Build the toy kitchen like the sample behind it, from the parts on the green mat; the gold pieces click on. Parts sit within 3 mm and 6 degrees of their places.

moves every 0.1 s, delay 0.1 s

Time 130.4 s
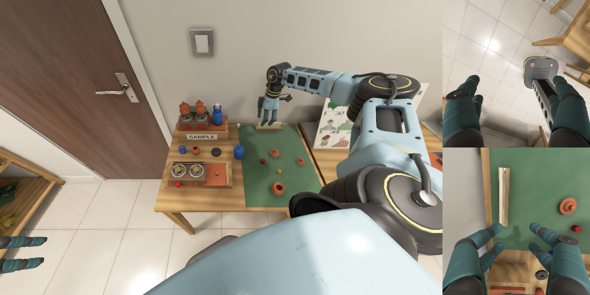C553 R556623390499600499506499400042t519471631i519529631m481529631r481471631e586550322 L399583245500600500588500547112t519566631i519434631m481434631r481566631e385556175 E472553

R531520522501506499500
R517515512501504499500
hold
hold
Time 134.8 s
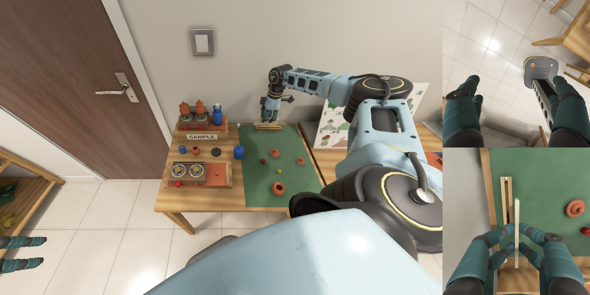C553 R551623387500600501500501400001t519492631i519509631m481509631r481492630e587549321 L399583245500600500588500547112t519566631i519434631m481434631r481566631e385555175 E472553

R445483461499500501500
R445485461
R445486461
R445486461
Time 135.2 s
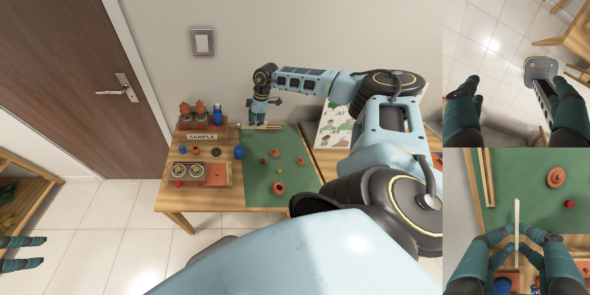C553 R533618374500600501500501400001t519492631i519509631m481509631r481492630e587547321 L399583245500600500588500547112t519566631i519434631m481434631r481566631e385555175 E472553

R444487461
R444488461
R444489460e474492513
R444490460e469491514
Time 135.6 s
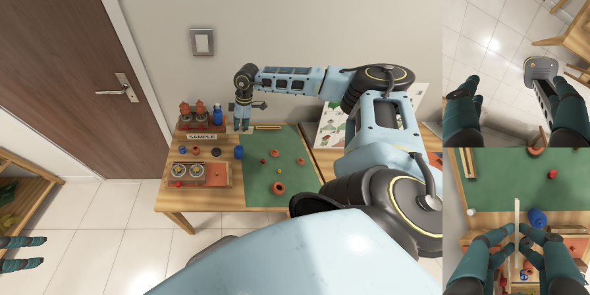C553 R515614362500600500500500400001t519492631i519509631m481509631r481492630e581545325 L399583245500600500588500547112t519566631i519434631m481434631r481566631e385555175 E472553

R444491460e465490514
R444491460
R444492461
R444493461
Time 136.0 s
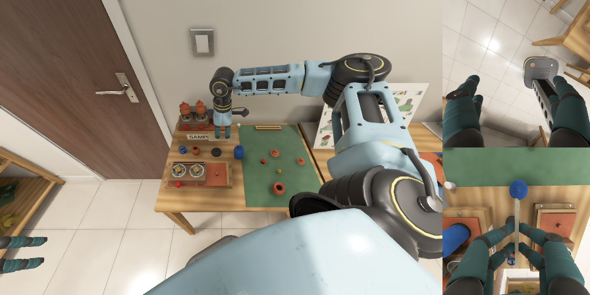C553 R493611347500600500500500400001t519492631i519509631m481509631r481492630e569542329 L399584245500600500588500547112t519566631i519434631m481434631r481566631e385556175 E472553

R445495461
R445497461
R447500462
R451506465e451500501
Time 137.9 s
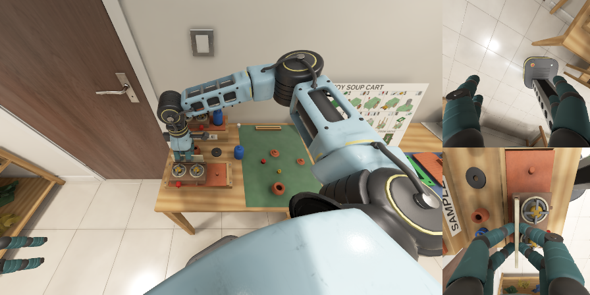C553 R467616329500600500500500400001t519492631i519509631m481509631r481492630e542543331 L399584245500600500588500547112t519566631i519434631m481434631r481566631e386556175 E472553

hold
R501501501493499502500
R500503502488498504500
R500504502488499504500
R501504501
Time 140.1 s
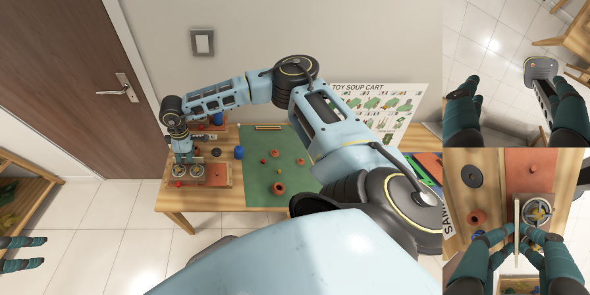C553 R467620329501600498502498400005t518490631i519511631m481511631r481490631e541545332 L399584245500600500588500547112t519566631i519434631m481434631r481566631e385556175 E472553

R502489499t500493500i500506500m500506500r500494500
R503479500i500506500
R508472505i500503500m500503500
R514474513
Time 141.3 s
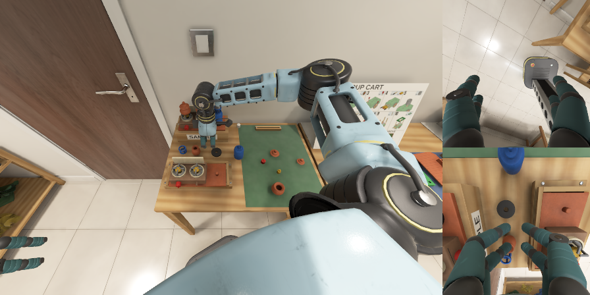C553 R491627352500600499501499400016t518484631i519516631m481516631r481484631e560549331 L399584245500600500588500547112t519566631i519434631m481434631r481566631e385556175 E472553

R517545516e499516500
R510537508
R504523502
hold
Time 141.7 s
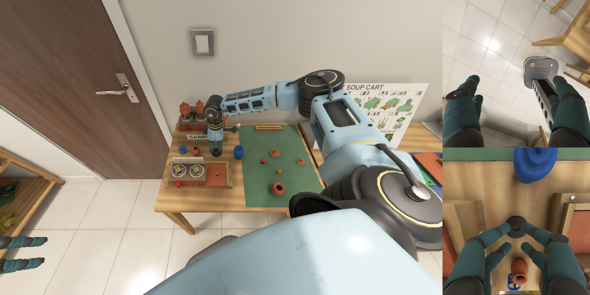C553 R494639356500600499501499400016t518484631i519516631m481516631r481484631e560554331 L399584245500600500588500547112t519566631i519434631m481434631r481566631e385556175 E472553

R501503499501501500500
hold
hold
hold
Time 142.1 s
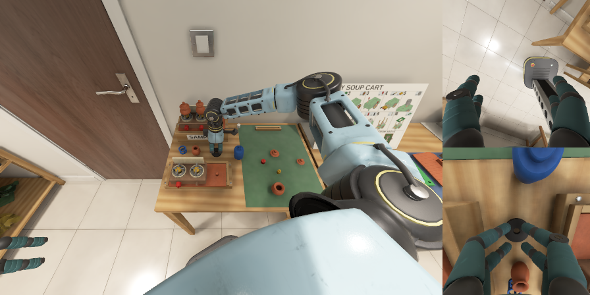C553 R494640356500600500500500400016t518484631i519516631m481516631r481484631e560554331 L399584245500600500588500547112t519566631i519434631m481434631r481566631e385556175 E472553

Rt500488500i500512500m500512500r500488500
Rt500481500i500519500m500519500r500481500
Rm500518500
hold
hold
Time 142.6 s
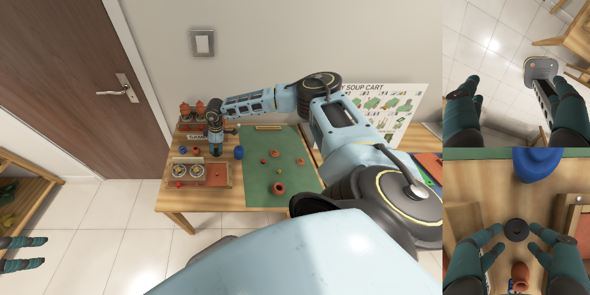C553 R494640356500600500500500400051t518466631i519533631m481533631r481467631e560554331 L399584245500600500588500547112t519566631i519434631m481434631r481566631e385556175 E472553

hold
R500503499
R500510499501500500500
R500515498
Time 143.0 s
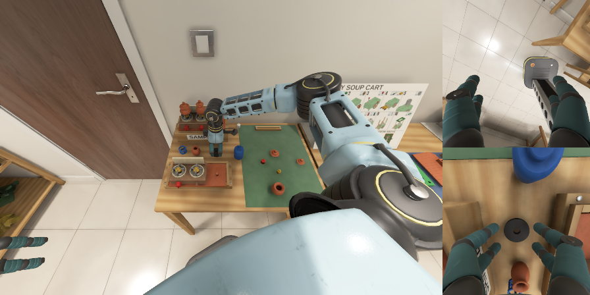C553 R494641356500600500500500400054t518465631i519535631m481535631r481465631e559555332 L399584245500600500588500547112t519566631i519434631m481434631r481566631e385556175 E472553

R500516499
R500512499
R501507499
hold
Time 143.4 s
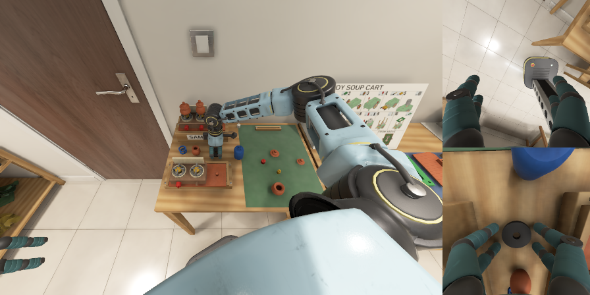C553 R493645355500600500500500400054t518465631i519535631m481535631r481465631e558557331 L399584245500600500588500547112t519566631i519434631m481434631r481566631e385556175 E472553

hold
R501500499
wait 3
Rt500512500i500488500m500488500r500512500
R501501499
Rt500512500i500488500m500488500r500512500
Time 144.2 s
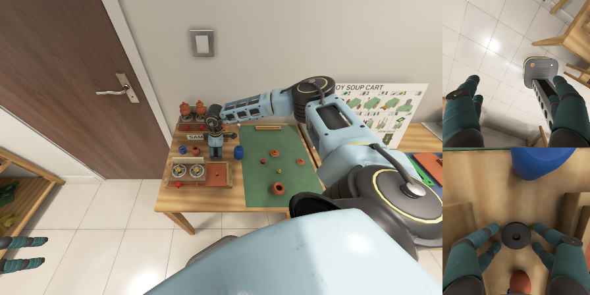C553 R493645355500600500500500400045t518470632i519531631m481531631r481470631e558557332 L399584245500600500588500547112t519566631i519434631m481434631r481566631e385556175 E472553

Ri500489500m500489500
Rt500502499i500498499m500498499r500501499
Rt500505498i500494498m500493498r500506498
R501502501t500507497i500492497m500491497r500509497
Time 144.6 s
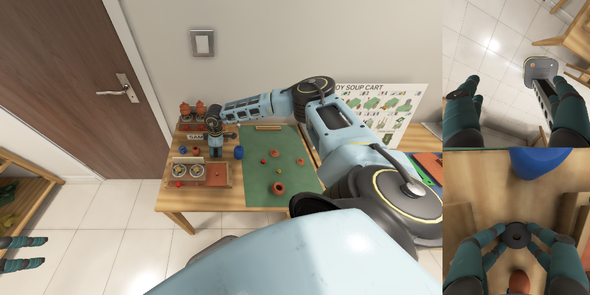C553 R493645355500600500500500400034t518475631i519526631m481527631r481475631e558557332 L399584245500600500588500547112t519566631i519434631m481434631r481566631e385556175 E472553

Rr500508498
Rt500506499i500491498
R501499500t500505499
R501487499501499500500
R501472496501497500500
R501456486500495500500
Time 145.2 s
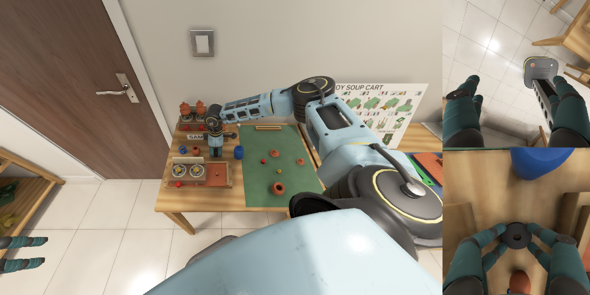C553 R494644355500600500500500400033t519476631i519525631m481527631r481477630e559555331 L399584245500600500588500547112t519566631i519434631m481434631r481566631e385556175 E472553

R502450474500492500500
R503453460499490500500
R503461449499489500500e516481496
R504473440499489500500e513485496 Le499501502
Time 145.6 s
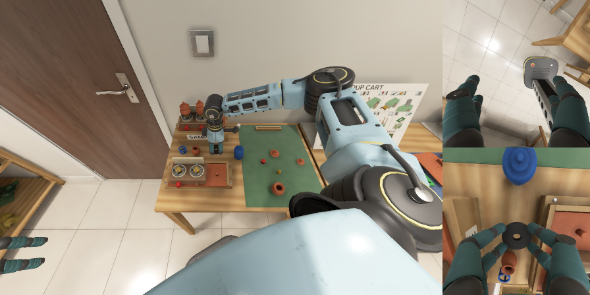C553 R494627344500600501511501401033t519476631i519525631m481527631r481477630e566549330 L399584245500600500588500547112t519566631i519434631m481434631r481566631e385556175 E472553

R504483437499489500500
R504498441499490500500
R503510451499491500500
R503519468
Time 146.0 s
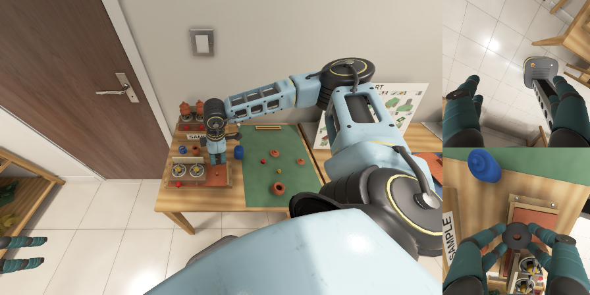C553 R495623327500600501521501402033t519476631i519525631m481527631r481477630e568546330 L399583245500600500588500547112t519566631i519434631m481434631r481566631e385556175 E472553

R502521483499496500500
R501516493
hold
hold
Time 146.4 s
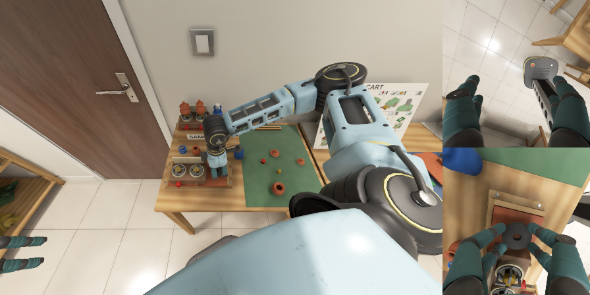C553 R495630321500600500526500403033t519476631i519525631m481527631r481477630e567549330 L399584245500600500588500547112t519566631i519434631m481434631r481566631e385556175 E472553

hold
hold
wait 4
R500502500499500499500
R499505500497500498500
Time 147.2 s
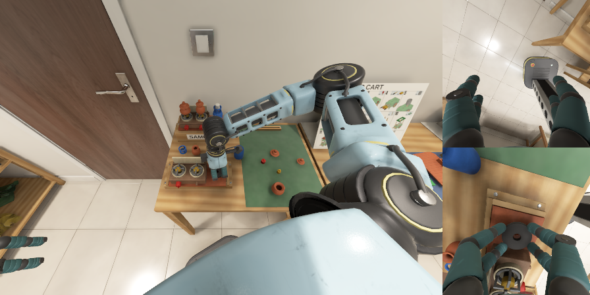C553 R495630321500600500526500403033t519476631i519525631m481527631r481477630e567549330 L399584245500600500588500547112t519566631i519434631m481434631r481566631e385556175 E472553

R499508500
R500509500
R501511499
R501512499
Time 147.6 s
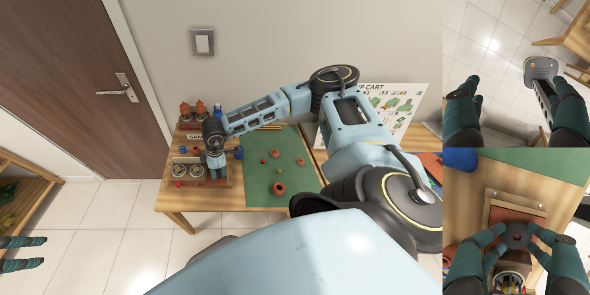C553 R495632321502600497526497403033t519476631i519525631m481527631r481477630e565550331 L399584245500600500588500547112t519566631i519434631m481434631r481566631e385556175 E472553

R501511499
Rt500503500i501494499m501493499r501504500
Ri501494499m501493499r501504500
Rt499504499i501493498m501492498r501504499
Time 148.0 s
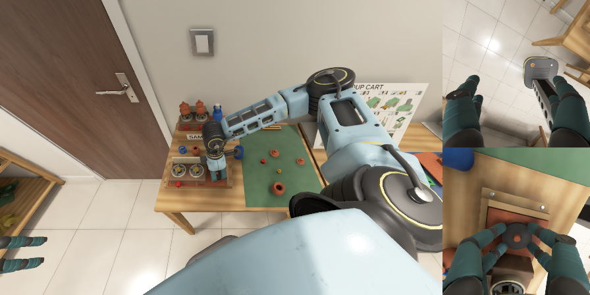C553 R495635321502600498526497403033t519476631i519525631m481526631r481476631e564551331 L399584245500600500588500547112t519566631i519434631m481434631r481566631e385556175 E472553

Ri501492498m501491498r501506499
Rt499505499i501491498m501491498r501507499
Rt500503499i500496499m500495499r500503499
R500500500t501500500i500501500m500501500r500499500
Rt500498500i500502500m500502500r500497500
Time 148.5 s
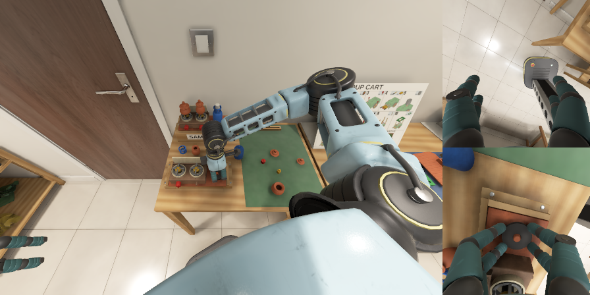C553 R495635321501600498526497403034t519476631i519526631m481527631r481476630e564551331 L399584245500600500588500547112t519566631i519434631m481434631r481566631e385556175 E472553

Rt500495500i500504500m500504500r500495500
R501494500t500491500i500507500m500507500r500491500
R502483500t500490501i500508500r500490501
R507472507t500494501i500504500m500503500r500493501
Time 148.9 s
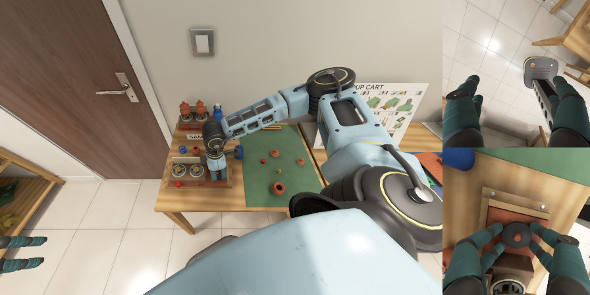C553 R495632321502600498526497403050t519467631i519533631m481533631r481468631e565551331 L399584245500600500588500547112t519566631i519434631m481434631r481566631e385556175 E472553

R516465517500500499500t500498500r500498500e519482494
R525466528t500501500
R532470537500500498500
R536477542
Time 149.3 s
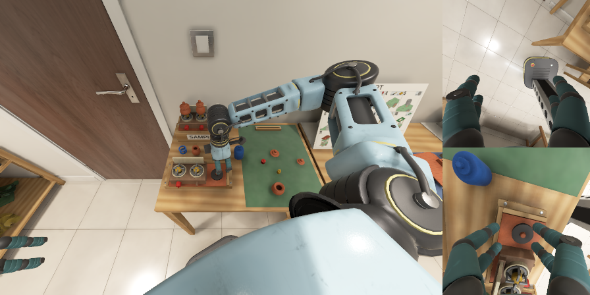C553 R501623329502600498526497403051t519467631i519533631m481534631r481467631e574546328 L399584245500600500588500547112t519566631i519434631m481434631r481566631e385556175 E472553

R538482545501500498500
R538489545501500498500
R537496544501500497500
R532505537
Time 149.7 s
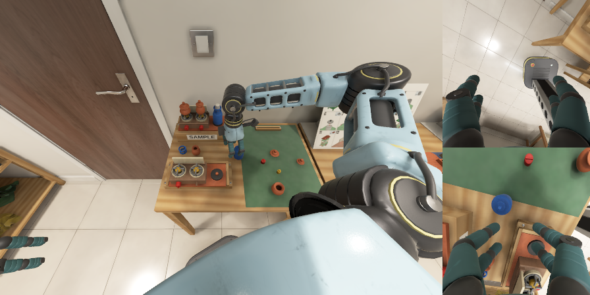C553 R515618346505600498526496403051t519467631i519533631m481534631r481467631e583546324 L399584245500600500588500547112t519566631i519434631m481434631r481566631e385556175 E472553

R523514526
R513516515
R506512506
hold
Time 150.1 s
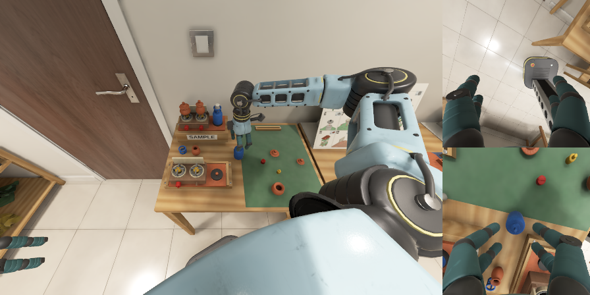C553 R519623351506600498526496403051t519467631i519533631m481534631r481467631e584547323 L399584245500600500588500547112t519566631i519434631m481434631r481566631e385556175 E472553

R501501500
hold
hold
R500509498502500500500
R500519497503500500500
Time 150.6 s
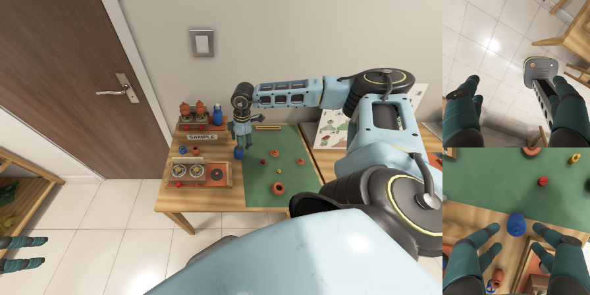C553 R519624351506600499526498403051t519467631i519533631m481534631r481467631e584548323 L399584245500600500588500547112t519566631i519434631m481434631r481566631e385556175 E472553

R500527497
R501529498
R501526499e493505504 Le499499500
R501521499
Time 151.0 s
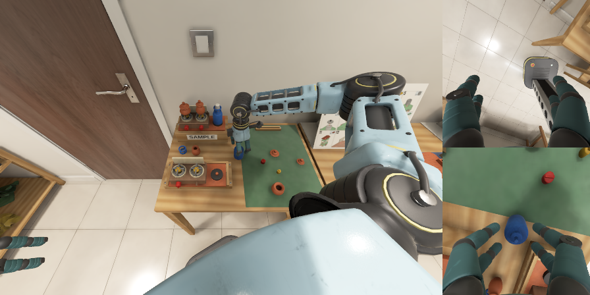C553 R519633351506600501526499403051t519467631i519533631m481534631r481467631e583550324 L399583245500600500588500547112t519566631i519434631m481434631r481566631e385555175 E472553

R501513499
hold
hold
hold
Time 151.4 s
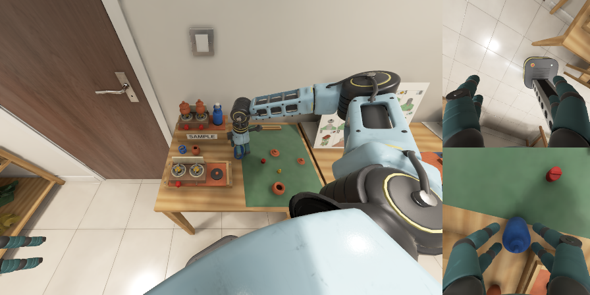C553 R520635351506600501526499403050t519467631i519533631m481533631r481467631e582550324 L399583245500600500588500547112t519566631i519434631m481434631r481566631e385555175 E472553

Rt500506500i500494500m500494500r500506501
R500500499t500512500i500488500m500488500r500512501
Rt500513500i500488500m500488500r500512500
Rt500513500i500488500m500488500r500513500
Rt500506500i500488500m500488500r500511500
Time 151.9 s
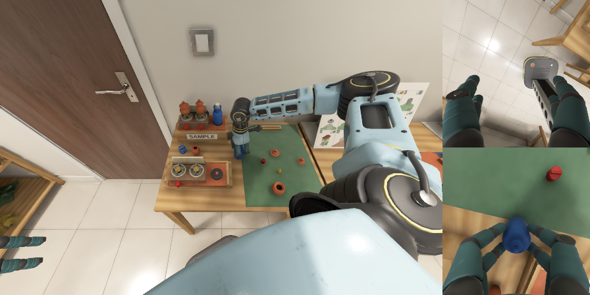C553 R519635351506600501526499403028t519479632i519523632m481523632r481479632e582550324 L399583245500600500588500547112t519566631i519434631m481434631r481566631e385555175 E472553

Rt500503498i500495498m500495498r500505498
Rt500506497i500489496m500490496r500509496
Rt500511495i500484493m500485493r500516493
R500497499t499508497i500489496m500489496r500511496
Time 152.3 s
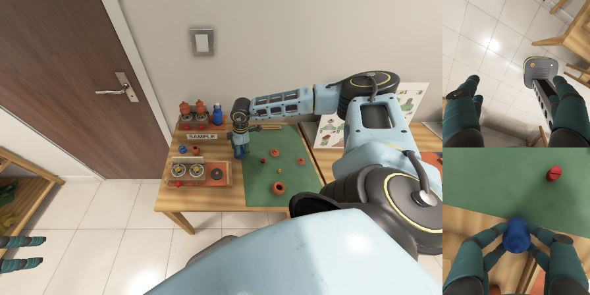C553 R519635351506600501526499403027t519479631i519522631m481522631r481479631e582550324 L399583245500600500588500547112t519566631i519434631m481434631r481566631e385555175 E472553

R500484498
R498469496500500501500
R490456487t500507498
R482450477500500502500
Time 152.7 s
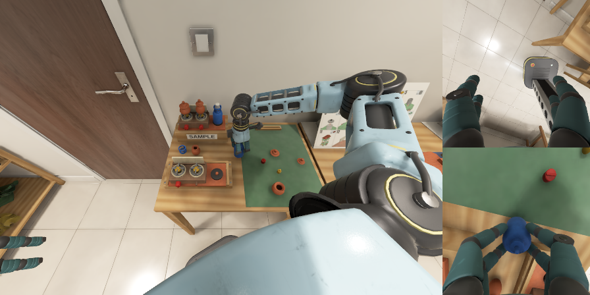C553 R518625348505600501526500403027t519479631i519522631m481522631r481479631e584548323 L399583245500600500588500547112t519566631i519434631m481434631r481566631e385555175 E472553

R472455464500500502500t500508498i500486496m500487496r500512496
R465463456499500502500t500509497i500485495m500485495r500514495e485486507
R460475450499500502500t500510497i500484495m500484495r500515495e476486511
R458485448499500502500e468488514
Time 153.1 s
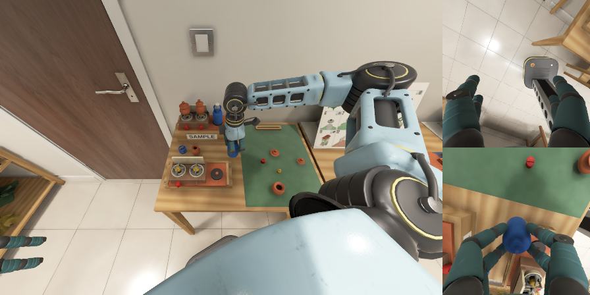C553 R508615337503600501526500403026t519480631i519522631m481522631r481480631e580544325 L399583245500600500588500547112t519566631i519434631m481434631r481566631e385555175 E472553

R461499451499500503500e467495514 Le499502501
R467511457e467499512
R478520471e475504509
R489522483e484508506
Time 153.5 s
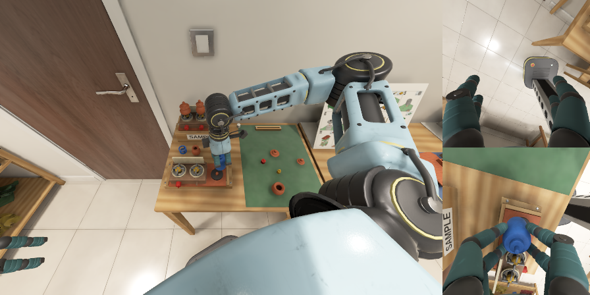C553 R496617322501600501526500403026t519480631i519522631m481522631r481480631e570542329 L399583245500600500588500547112t519566631i519434631m481434631r481566631e385556175 E472553

R497516493
hold
R501503499
hold
